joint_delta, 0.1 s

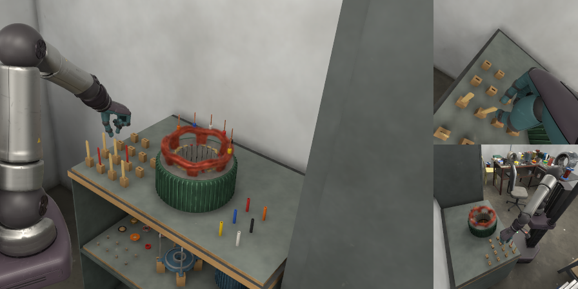R joints -58 20 -7 108 -37 22 58, 399 375 140, 0 0 -100, 90 43 0, 4, tips 15 33 124, 16 60 125, 6 44 74, -10 40 66, -21 39 60. Torso joints 638. Base. Camera 18 -918 951, 43 72 -54, 88 -47 7

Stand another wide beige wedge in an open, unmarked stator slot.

R494509492504490488512501t500500500i500501500m500500500r500500500l500500500
